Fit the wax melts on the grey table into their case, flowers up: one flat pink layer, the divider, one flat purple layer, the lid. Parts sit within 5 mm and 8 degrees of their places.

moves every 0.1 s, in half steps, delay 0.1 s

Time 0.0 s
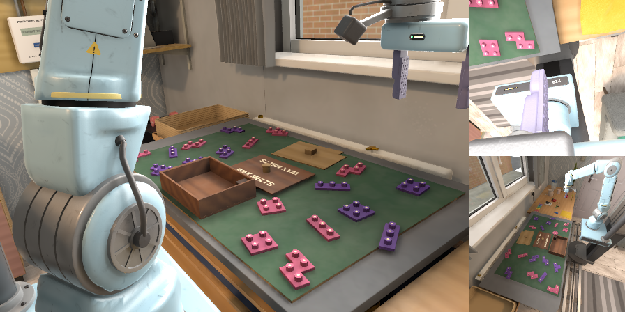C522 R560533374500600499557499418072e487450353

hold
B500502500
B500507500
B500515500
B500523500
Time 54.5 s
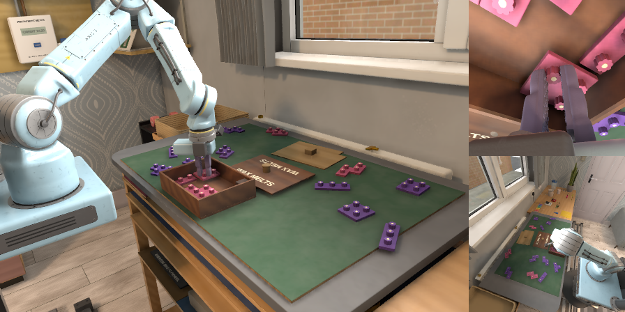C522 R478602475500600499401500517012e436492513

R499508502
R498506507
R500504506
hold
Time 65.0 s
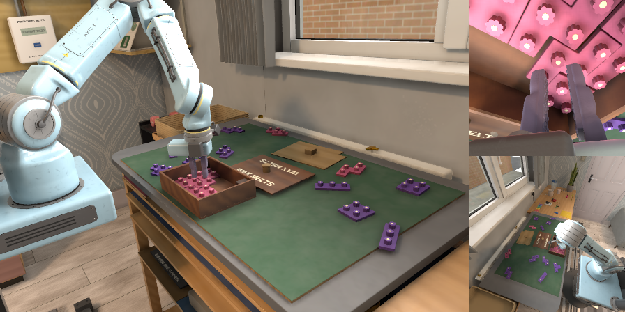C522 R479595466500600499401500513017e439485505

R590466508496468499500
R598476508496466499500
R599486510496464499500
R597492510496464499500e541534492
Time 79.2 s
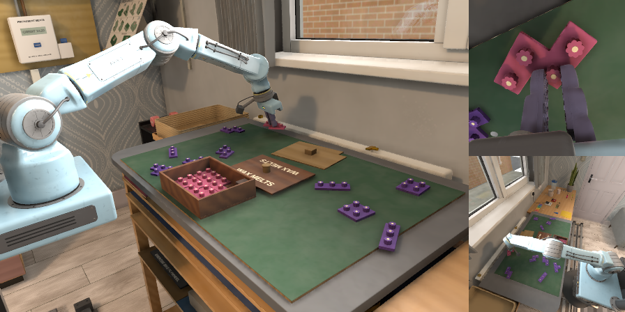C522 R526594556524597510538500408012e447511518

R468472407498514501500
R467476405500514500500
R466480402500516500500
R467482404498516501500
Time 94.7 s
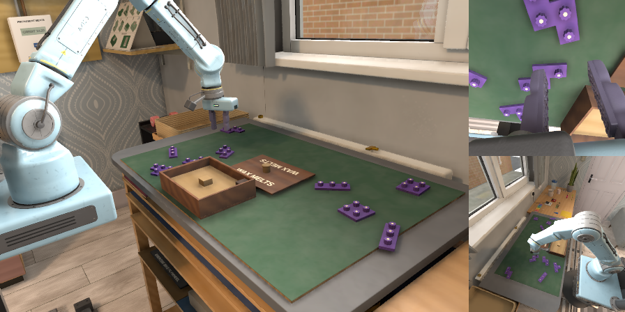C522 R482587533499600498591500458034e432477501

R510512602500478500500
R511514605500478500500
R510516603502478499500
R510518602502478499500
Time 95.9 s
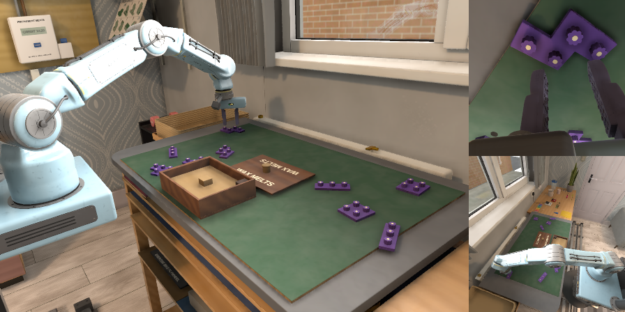C522 R486601582500600499600500493034e439516525

hold
R500500500
R500500500500500500484
R500508500
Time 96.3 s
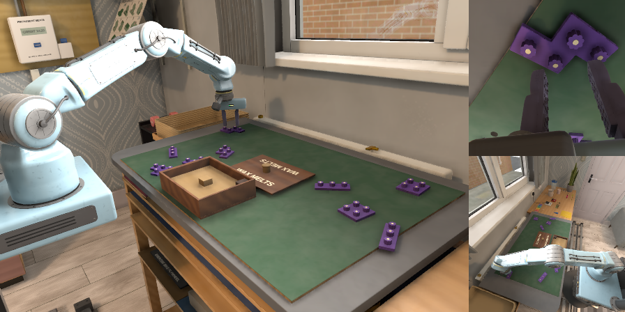C522 R486601582500600498600500494032e439516525

R500518500
R500522500
R500518500
R500512500
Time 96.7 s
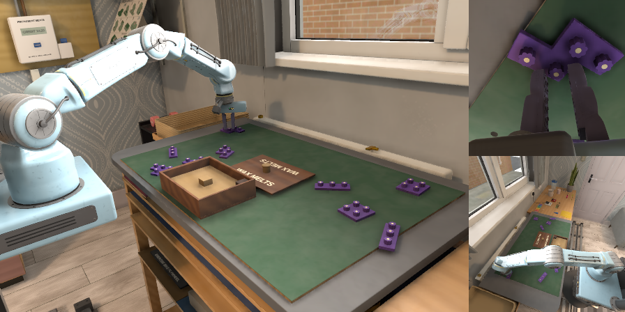C522 R486606582500600498600500494018e440518526

hold
hold
hold
hold
R500500500502500499492
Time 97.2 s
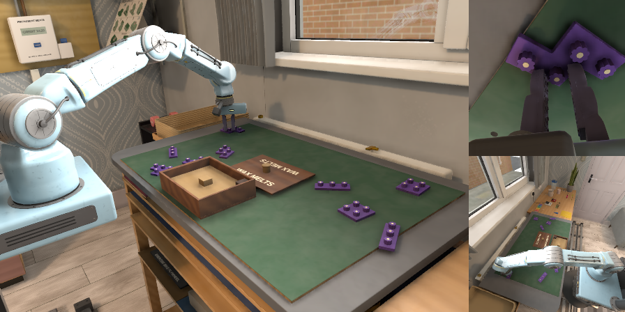C522 R486606582500600498600500494018e440519526

hold
hold
hold
R499494498
R500478494500502500497
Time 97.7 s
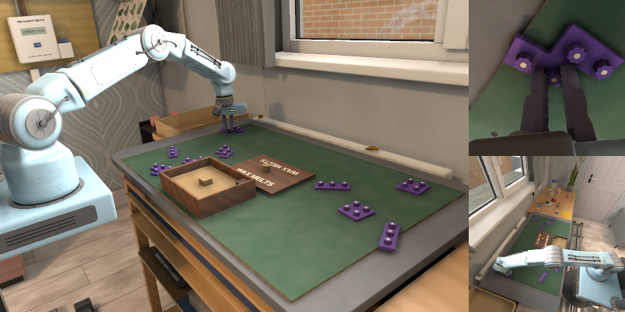C522 R486606582500600499600500494012e440518526

R500464479500508500500
R503454453498518501500e486438481
R503454428498526501500e483422472
R503458411500532500500
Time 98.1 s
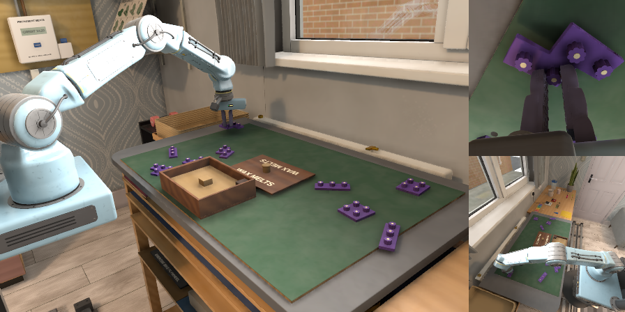C522 R487598575500600499599500484012e437505522

R504466403500536500500
R503472401500538500500
R503478401500538500500
R503480401498536501500
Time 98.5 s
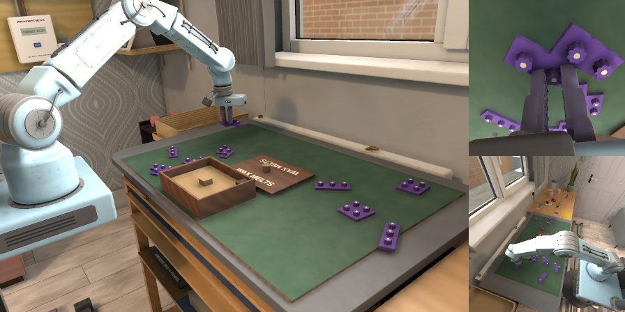C522 R488591554500600499591500458012e435489512

R503484401498536501500
R503486401500538500500
R503488401500538500500
R503488401498538501500
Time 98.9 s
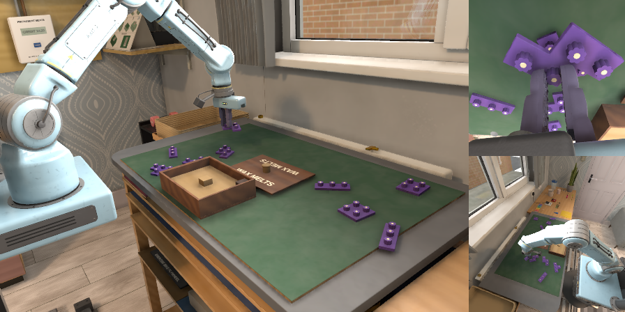C522 R488587533500600499575500434012e435480503

R503490401499536502500e498472467
R503492401500536500500
R504494403500536500500
R503496401500538500500
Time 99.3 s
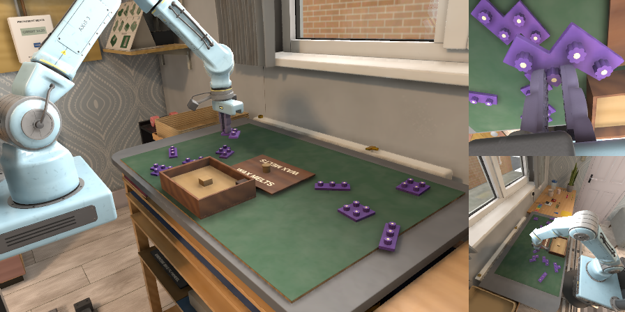C522 R489585511500600499554500416012e435474495

R503496401498536501500
R502498403498536501500
R503500401500538500500
R504502403500536500500
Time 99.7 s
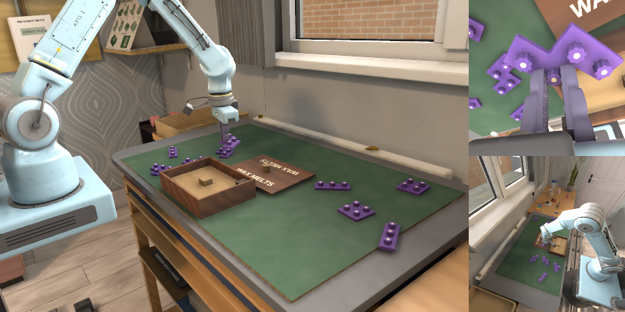C522 R490584489499600499528499404012e438470486

R503502401500536500500
R503506401500538500500
R505512405500536500500
R503518411498532501500
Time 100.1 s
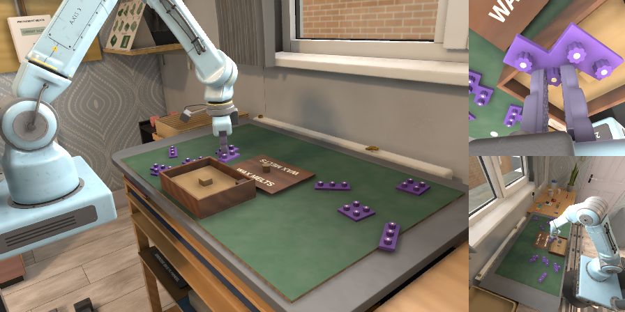C522 R491585468500600500500500400012e443469477

R501522427498526501500
R501526454500518500500e528516487
R502522479500508500500e520516496
R500512494
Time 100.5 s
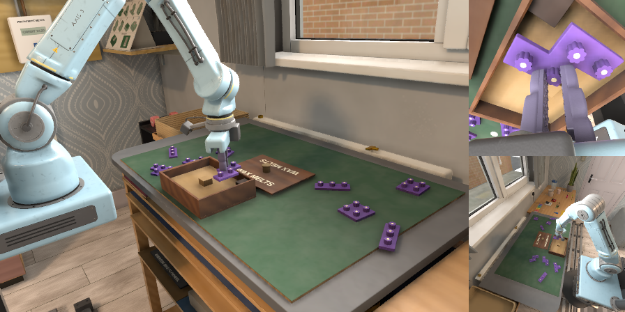C522 R491590454499600499483499401012e448472473

hold
R500498500500500500500
hold
R501506502
R501520502
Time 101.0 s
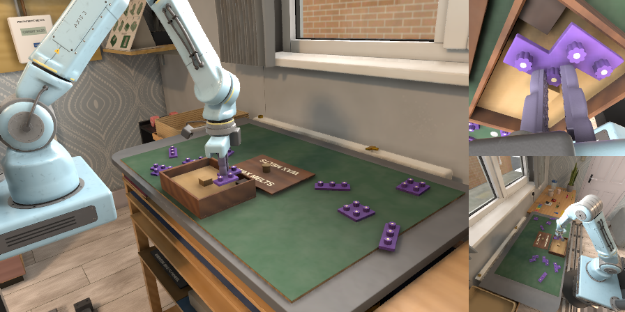C522 R491591454499600499483499401012e449473473

R502530499
R500532500
R502526499
R506516498
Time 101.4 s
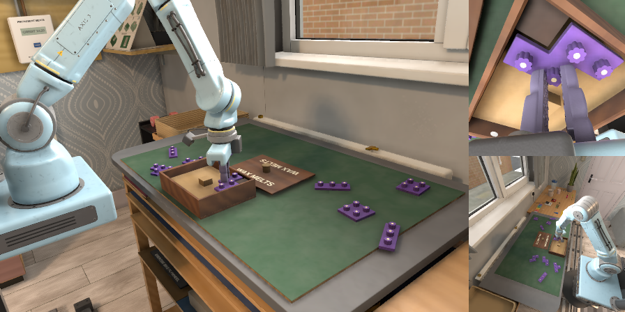C522 R491598454499600499483499401012e453476472

R510508497
R506504500
hold
hold
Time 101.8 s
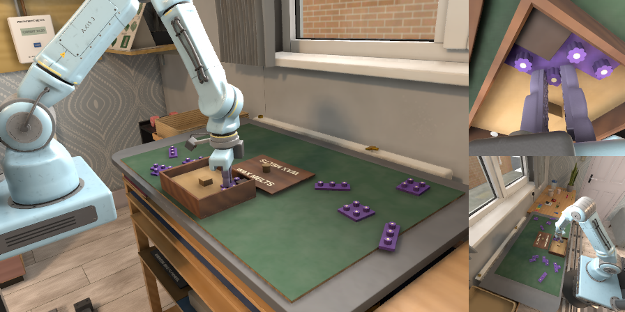C522 R492599454499600499483499401012e454477472

R502502501500500500505
hold
hold
hold
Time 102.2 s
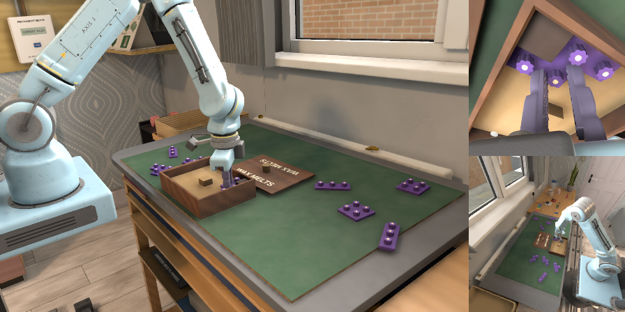C522 R493599454499600499483499401017e455478472

hold
R498498501
R498488501
R499468502
R500450513500498500500
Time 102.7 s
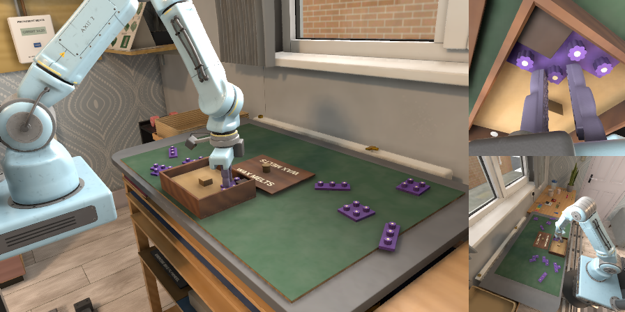C522 R493596454499600499483499401017e452476473

R496442537500494500500
R496448562500488500500
R493464586500484500500
R492480598500484500500
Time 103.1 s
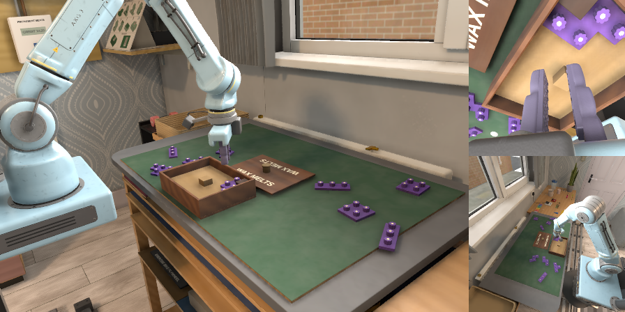C522 R492585466499600499491499400017e442470479

R492490605500482500500
R492496605500482500500
R492502605500482500500e477514555
R492508605500482500500e479520556
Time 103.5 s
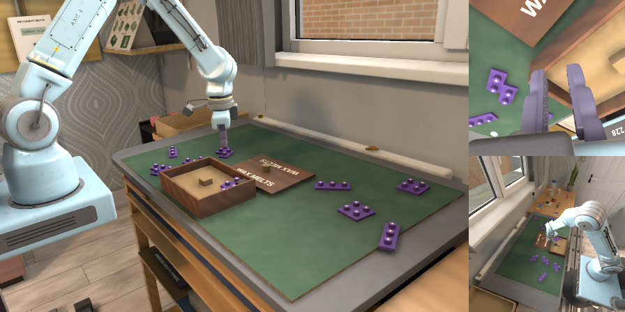C522 R490584489500600499504499400017e436471490

R492514605500482500500
R492516605500482500500
R491518603500482500500
R493522600502482499500
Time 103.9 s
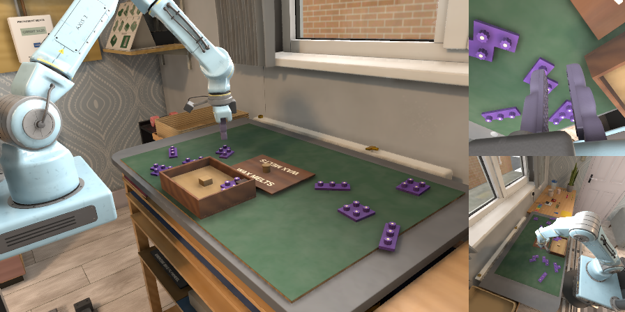C522 R488587512500600498518498402017e432477502

R492528598502482499500
R493534596500482500500
R494540585500486500500
R496542564500490500500
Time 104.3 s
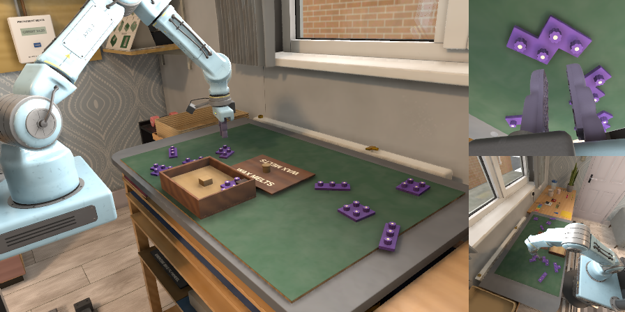C522 R487595532500600498530498405017e432486512

R496538537502494499500
R498528515502496499500
hold
R500504500500500500500
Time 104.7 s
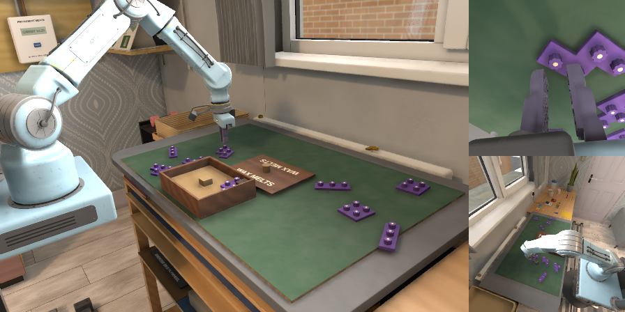C522 R486601537500600499533499406017e433491515

hold
hold
R502508499
R499518498
R499522498
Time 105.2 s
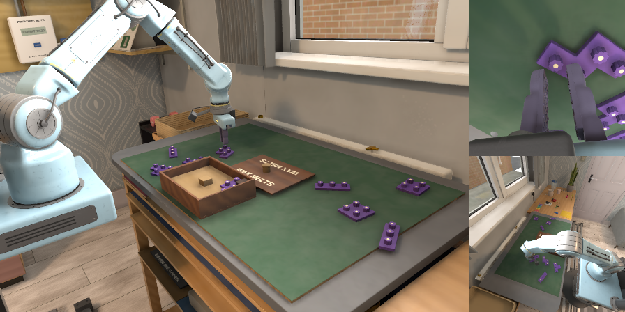C522 R486602537500600499533499406017e434492515

R500518500
R500510500
R500504500
hold
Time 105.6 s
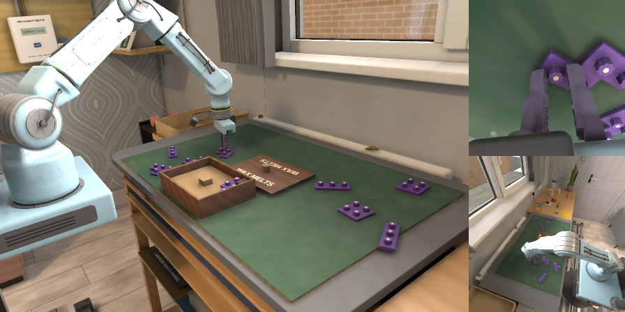C522 R486605537500600499533499406017e435494516

hold
R500500500500500500493
hold
hold
